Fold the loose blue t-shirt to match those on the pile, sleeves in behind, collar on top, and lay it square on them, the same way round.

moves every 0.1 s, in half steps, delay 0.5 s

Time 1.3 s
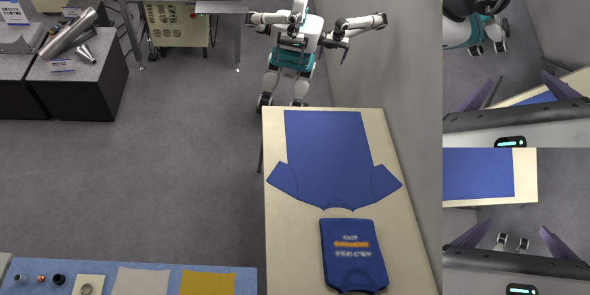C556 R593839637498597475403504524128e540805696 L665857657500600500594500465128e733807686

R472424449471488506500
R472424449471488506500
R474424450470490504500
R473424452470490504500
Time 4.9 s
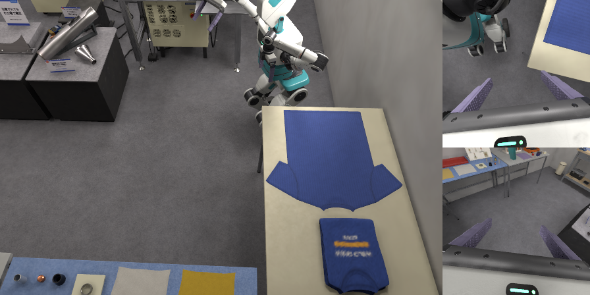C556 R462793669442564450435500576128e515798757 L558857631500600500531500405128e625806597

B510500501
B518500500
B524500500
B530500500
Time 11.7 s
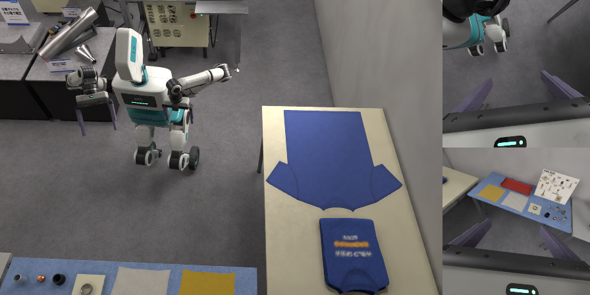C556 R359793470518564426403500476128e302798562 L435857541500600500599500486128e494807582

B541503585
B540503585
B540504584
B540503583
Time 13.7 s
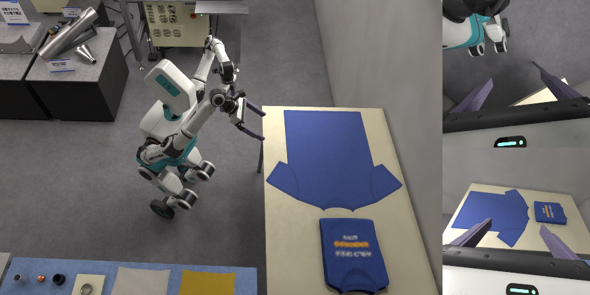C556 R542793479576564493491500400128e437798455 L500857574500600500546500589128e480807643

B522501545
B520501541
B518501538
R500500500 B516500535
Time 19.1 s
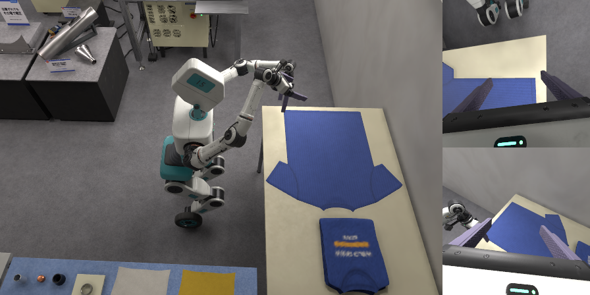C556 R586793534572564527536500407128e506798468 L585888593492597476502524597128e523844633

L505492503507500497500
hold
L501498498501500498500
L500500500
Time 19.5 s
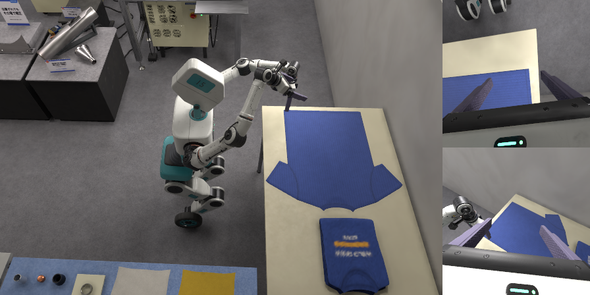C556 R586793534572564527536500407128e506798468 L591882593497600494505506600128e525835624

hold
R500502500500500500460 L500500500500500500460
R499510492503506502460 L501502498500500500460
R496520485505514503460 L501504498500500500460
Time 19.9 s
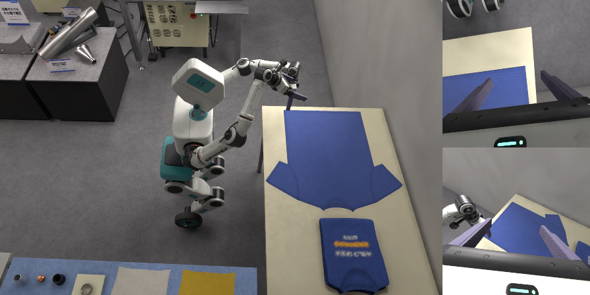C556 R586793534572564527536500407128e506798468 L592880594499600500505500600128e526833621

R494534477508522506460 L500508500
R494546471511528508460 L500508500500500500460
R493550465512532511471 L502510501500500500460
R490550466512532511500 L502510501500500500474
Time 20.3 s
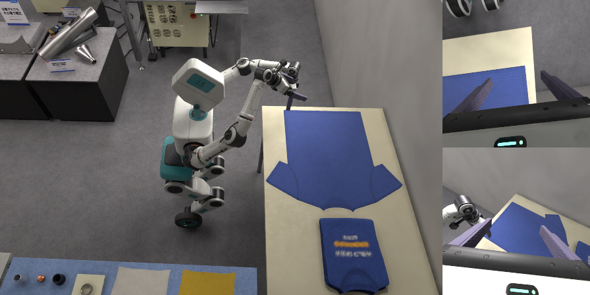C556 R586793534572564527536500407128e506798468 L592880594500600500505500600128e525833622

R490550466512532511500 L502510501
R490550466512532511500 L500510500
R490552466512532511500 L500510500
R490552466513532509500 L502510501
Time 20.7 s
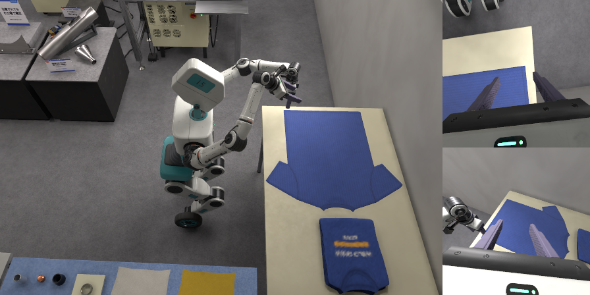C556 R585800529573566520520507402061e507799462 L592881594500600500505500600078e526834622

R490552466512532511500 L502510501
R489550468512532511500 L502510501
R487550469512532511500 L503508500
R489552468512532511500 L501508498
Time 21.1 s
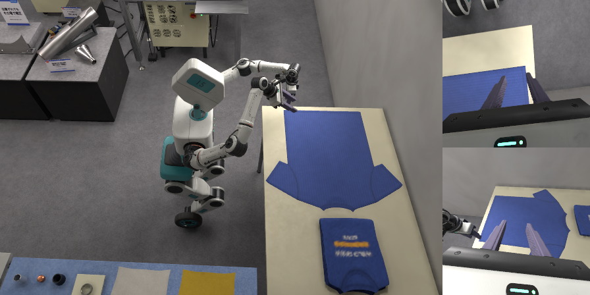C556 R583811522571570508495517402053e507801457 L593883594500600500505500600052e526835623

R490552466512532511500 L500510500
R489552468513532509500 L502510501
R487552469513532509500 L502510501
R487552469512532511500e500510486 L501510498
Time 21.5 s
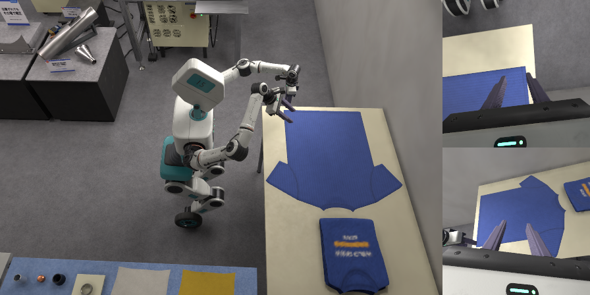C556 R580823514567574498469525408053e508803453 L593886594500600500505500600052e526836623

R487550469512530511500 L502510501
R487548469512530511500 L502510501
R487552469512532511500 L500508500
R487552469512532511500 L500510500
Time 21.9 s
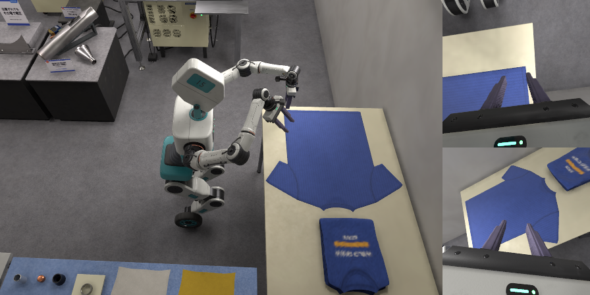C556 R578834507560580490446531422053e509806449 L593888594500600500505500600052e526837623

R486550471513532509500 L502510501
R486550471513532509500 L503510500
R487552469512532511500 L503510500
R487552469512532511500 L502510501
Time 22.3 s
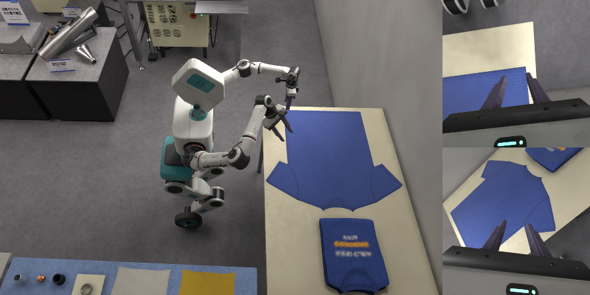C556 R575845500550585485426533441053e509809446 L593890594500600500505500600052e526838623

R486550471513532509500 L500510500
R485550472513532509500 L500508500
R486550471512532511500 L502508501
R488550472512530511500e496518478 L502510501
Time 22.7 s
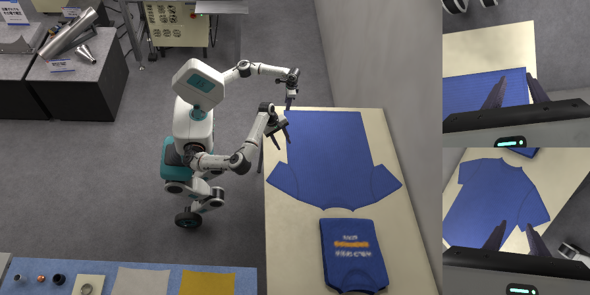C556 R572857493540590482412531464053e511813441 L594892594500600500505500600052e526839624

R487550474513530509500 L502510501
R485550472511532508500 L502510501497502500500
R488550472512532511500 L500510500
R490550473512532511500 L500510500500500500500
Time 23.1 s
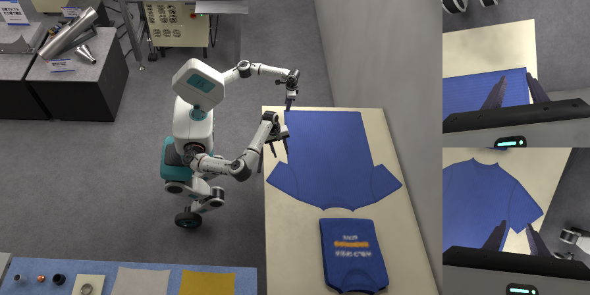C556 R569868487528594482404527490053e511819436 L594894594500600500505500600052e526840624

R487550474513532509500 L503508500
R487548474513532509500 L503510500
R487548474513532509500 L500510500
R488548475511530508500 L502510501
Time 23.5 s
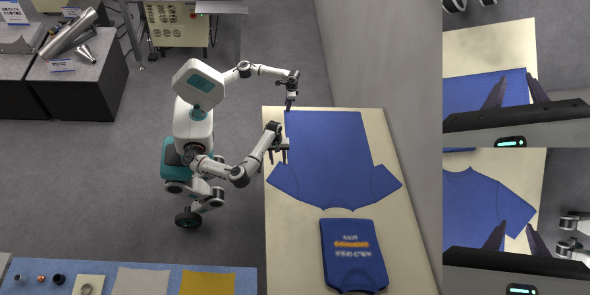C556 R566880480517598486403519516053e510824430 L594896594500600500506500600052e526841624

R491540479510524507500 L502506501
R493530485507518505500 L500504500
R496514492503510502500 L500504500
R500504497 L500502500
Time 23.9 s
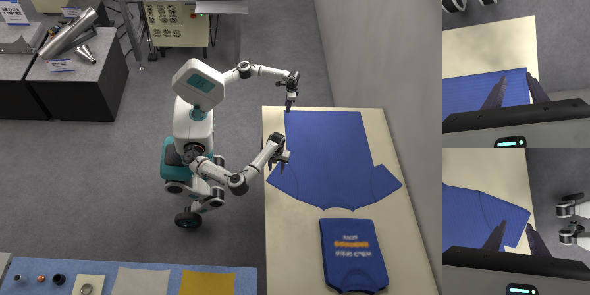C556 R563891474507600493409509541053e508830424 L595898594500600500506500600052e527842624

hold
R500500500
L500500500
R500508500 L500508500
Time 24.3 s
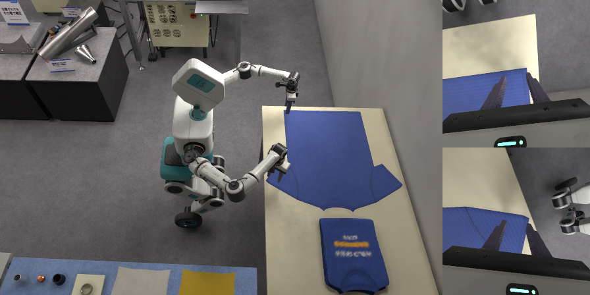C556 R561900470501600500419501558053e506836419 L595900594500600500506500600052e527843625

R500518500 L498518499
R501528498 L498528499
R501532498 L500534500
R498532499 L500532500
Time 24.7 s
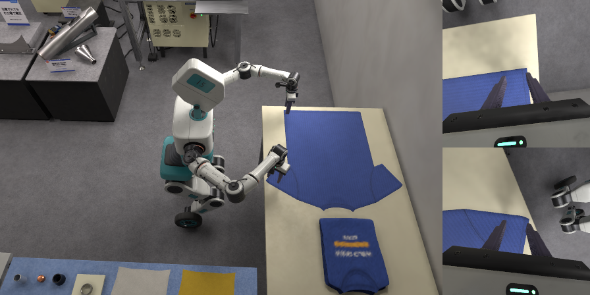C556 R561900469500600500420500559053e505836419 L595900594500600500506500600052e527843625

R500524500e500500500 L498524499
R501518498 L498518499
R501512498 L500512500
R500510500 L500508500
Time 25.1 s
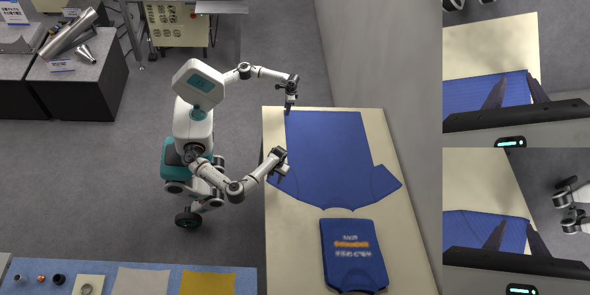C556 R561905469500600500420500559053e506838419 L595905594500600500506500600052e527845625

R500508500 L498506499
R500506497 L498506499
R500504497 L498506499
hold
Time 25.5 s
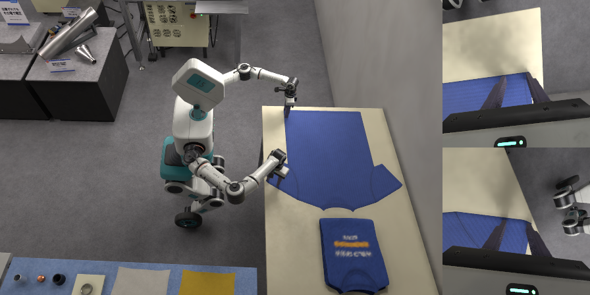C556 R561910469500600500420500559053e506839418 L594910594500600500505500600052e527847626

R500502500
hold
hold
R500502500 L500504500
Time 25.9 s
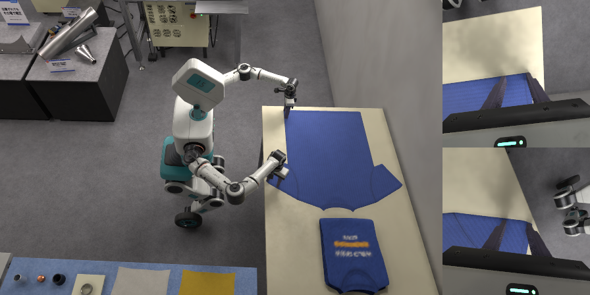C556 R561911469500600500420500559053e506840418 L594911594500600500506500600052e527848627

R500504500 L500506500
R500506500
R500506500 L500508500
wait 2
R501508498499500502492 L500508497499500502493
R504508498499500502490 L499508494499500502490
R505508496
R506508495 L499508492499500502490
R506508495500502500490 L499508492499500502493
R506508495 L499508492499500502490
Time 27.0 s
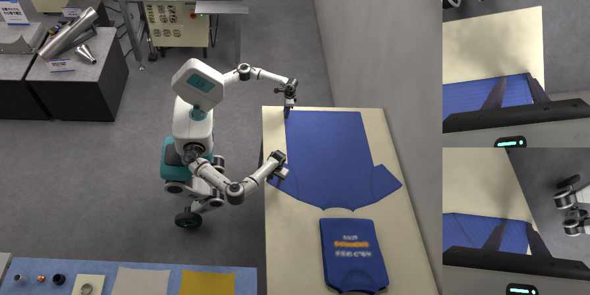C556 R561912469500600500420500559053e506840418 L594912594500600500506500600052e526848627

R506508495500500500497 L501508491
R506508495498500499490 L501508491499502502490
R506508495497500500496 L499508492500502500493
R506508495499500502497 L499508492500500500490
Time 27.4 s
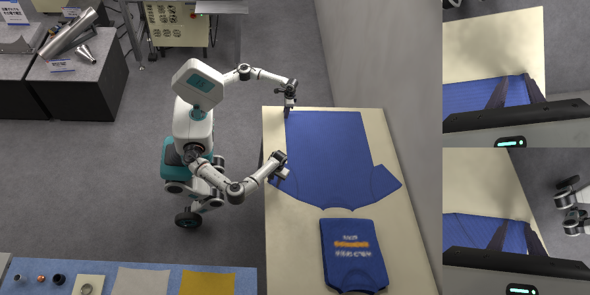C556 R562912468500600500419500559043e506840418 L594912593500600500505500600042e527848626

R506508495 L500508493499500502500
R506508495 L500508493
hold
R502508497
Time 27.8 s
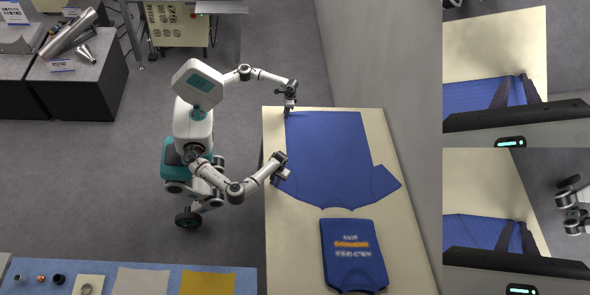C556 R563912468500600501420500560023e506840418 L594912592500600500505500600032e527848625

hold
hold
hold
hold
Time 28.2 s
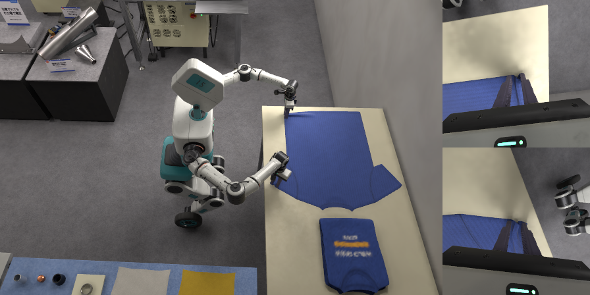C556 R564912467500600501420499560021e507840419 L594912591500600500506500600022e527848625

R503508495498500499495 L499508494499500502492
R505508493498500499490 L500508493499500502490
R506508495 L499508492
R506508495499500502490 L499508492
R506508495499500502495 L500508493499500502494
R506508495500500500495 L501508491499500502494
R503508495500500500495
hold
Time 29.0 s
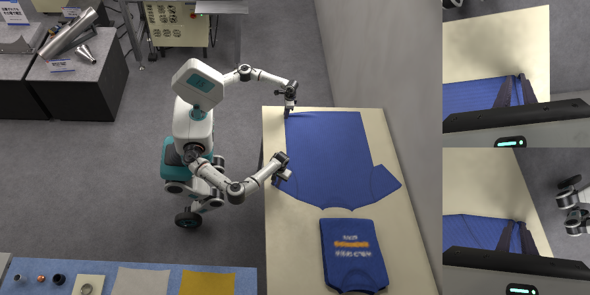C556 R565912466500600500420500560014e507840419 L594912590500600500505500600020e527848625

R502508497498500499495
hold
hold
R501508498499502502500
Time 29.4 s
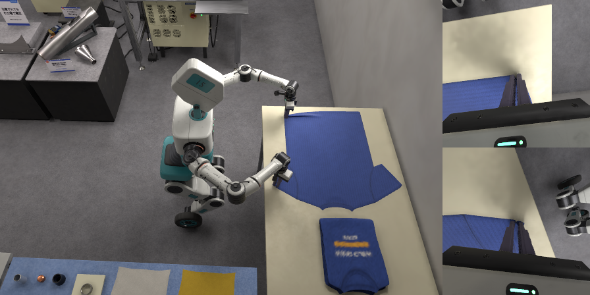C556 R566912466500600501420500559011e507840419 L594912589500600500505500600005e528848624

R501508498499502502490
hold
hold
R496498499 L494500498
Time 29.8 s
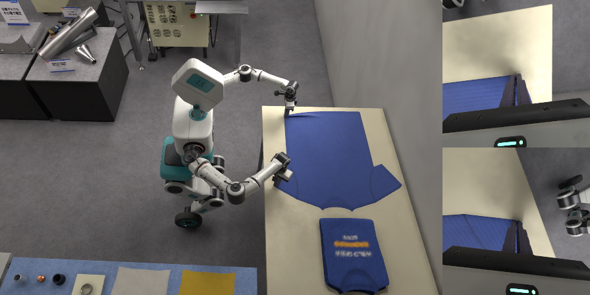C556 R566912466501600500419500559004e507840419 L594912589500600500505500600005e528848624

R491488499 L490490498
R488480499 L488482499
R487478501 L487478501
R480488501 L482486502
R472496502 L472494502
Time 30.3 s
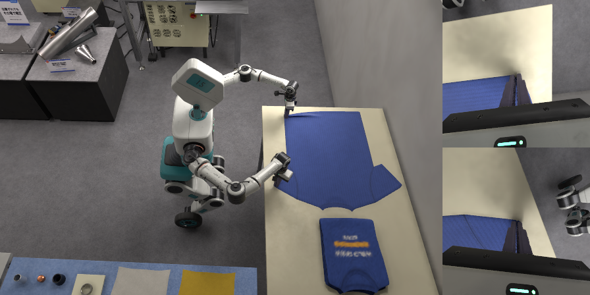C556 R566912466500600500420500560004e507840419 L594911589500600500505500600005e528848624

R457498502 L456498503
R444498502 L444500502e473492545
R439500503 L440500502
R439500503 L439498503
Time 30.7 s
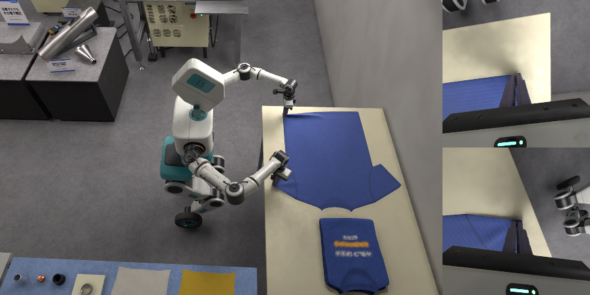C556 R563908466500600500420500560004e505839418 L591908588500600500505500600005e527847626

R441498505 L441498505
R441498505e471496482 L439500503
R440500502500500503500 L439500503
R439500503 L439498503
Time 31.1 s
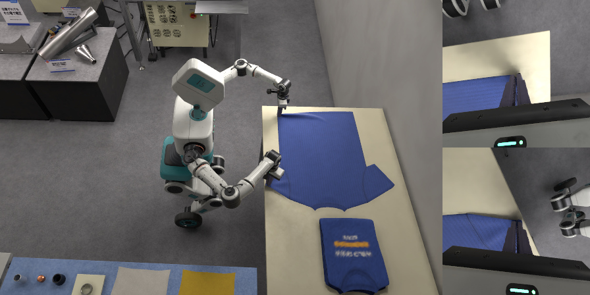C556 R553907466501600500420501560004e500839414 L581908589500600500505500600005e522846634

R439500503 L440498502
R439500503 L442500503
R439500503 L441500505
R442498503 L439498503
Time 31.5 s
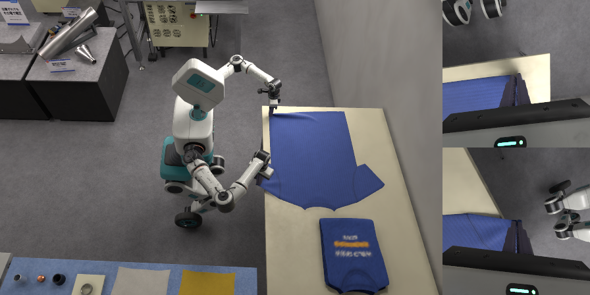C556 R539907467501600500420501560004e493840409 L567907590500600500505500600005e516845643

R442498503 L440498502
R442500503 L443500501
R452500503 L453500504
R466500503 L466500503
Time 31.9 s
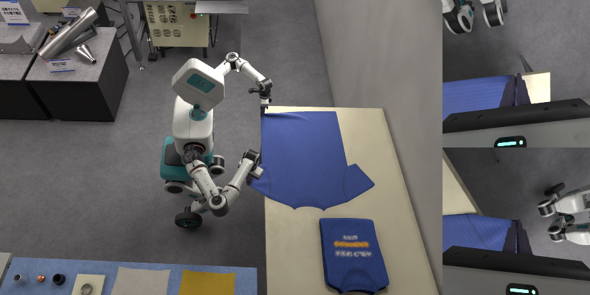C556 R526907468500600500420500560004e486841405 L554907591500600500505500600005e509846650

R483500500 L483500500
R496500499
L500500500
hold
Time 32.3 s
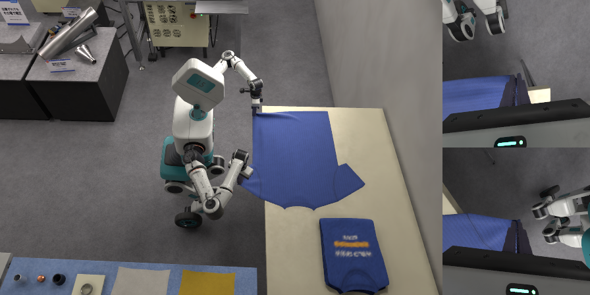C556 R513907468500600500420500560004e480843402 L541907591500600500505500600005e503847655

hold
hold
hold
hold
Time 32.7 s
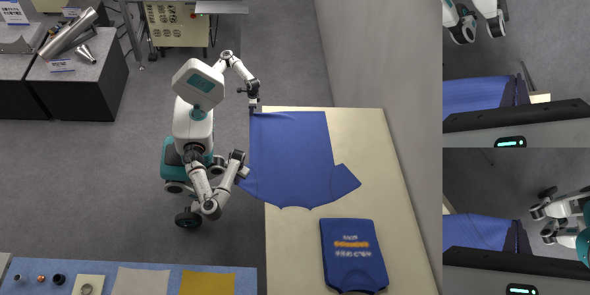C556 R510907468500600500420500560004e478844401 L538907591500600499505501600005e501847657

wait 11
R504482501 L502500501
R512462501e502480501 L504498501
R518450498 L507488500e502490497
R521444498 L511476498e505482493
R528440498500500500500 L516470499
R537436499 L518468498
R546440498 L523470499
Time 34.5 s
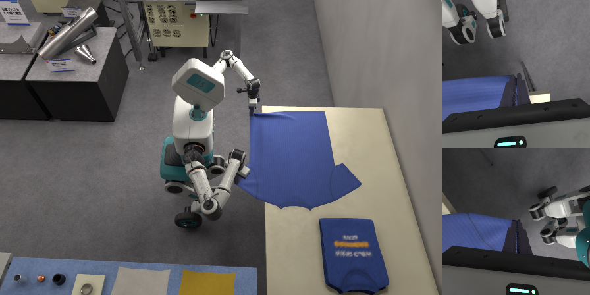C556 R510905469500600500420500560004e478843401 L538907591500600499505501600005e501847657

R551446497 L524472500
R557450496 L528476498
R562456495e530474523 L531478497
R568462497e530472526 L534480497501500498500
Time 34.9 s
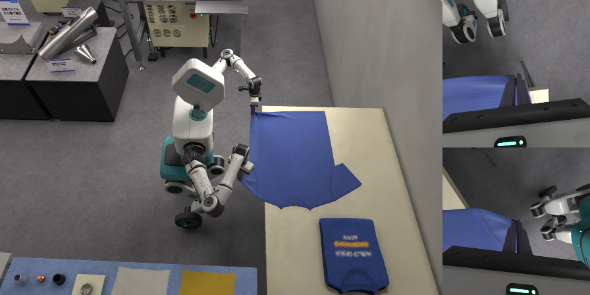C556 R515893468500600500420500560004e480838403 L540902591500600500505500600005e502844656

R571468496 L536484498
R574476496 L537490499
R577484495 L538492498
R578492496 L538496498
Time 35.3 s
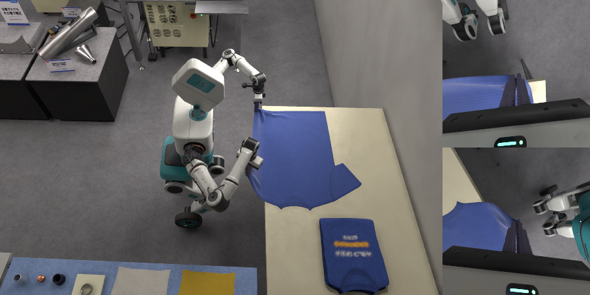C556 R526880468499600500420499560004e487832407 L546896591499600499505501600005e505842653

R578500496 L540500499
R578508494 L540504499
R578516494e535498534 L538508498
R574524496 L536512498
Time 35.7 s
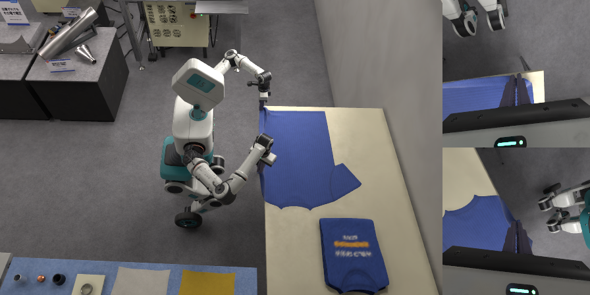C556 R542873467499600500420499560004e494827413 L554892591500600500506500600005e509840649

R574528496 L536514498
R569538495 L536518498
R564544496 L533520499
R558548497 L528522498
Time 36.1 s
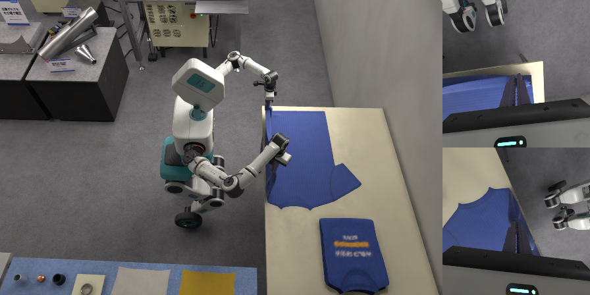C556 R559872466499600500420499560004e503827421 L562892590500600500505500600005e513840645

R551550497 L524524500
R538546498 L520522499
R528536498 L514518498
R516520499 L507510500
